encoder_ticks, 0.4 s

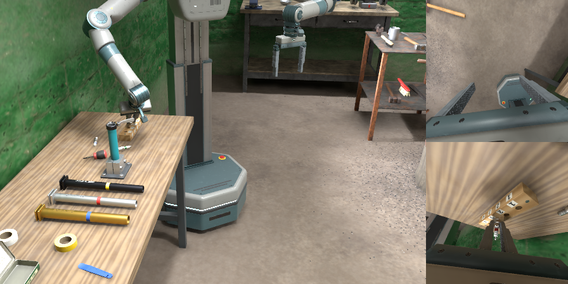R joints 62 57 -110 79 101 -85 -157, 334 -489 55, -70 3 -71, -5 -100 1, 17. L joints 71 44 -83 114 -105 89 -111, 538 210 240, 0 0 -100, 0 -100 0, 128. Torso joints 882. Base. Camera 2105 -960 849, -80 40 -45, 45 89 0
2749,2695,798,2947,3201,1079,260,17,2854,2550,1101,3343,850,3064,786,128,882,0,0,2048

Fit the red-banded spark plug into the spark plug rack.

2748,2694,798,2945,3201,1080,259,46,2854,2550,1101,3343,850,3064,786,128,882,0,0,2048
